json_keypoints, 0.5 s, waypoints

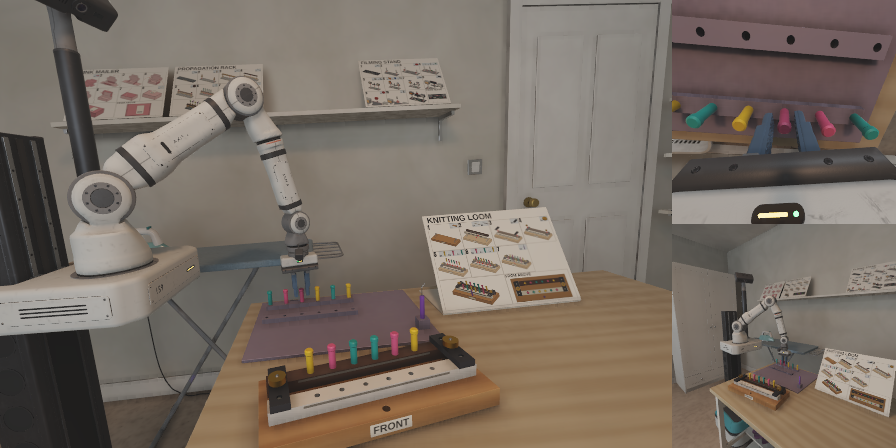R 451 233 54, 0 0 -100, -98 -22 0, 25. Base. Camera 550 -695 406, 2 99 -15, 100 -3 -6
{"arm": {"points": [451.0, 233.1, 174.2, 473.5, 238.0, 54.2, 429.2, 228.1, 54.1]}, "base": [0.0, 0.0, 0.000]}

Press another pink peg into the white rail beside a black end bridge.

{"arm": {"points": [450.9, 233.3, 174.9, 461.4, 235.5, 54.9, 441.4, 231.0, 54.9]}}
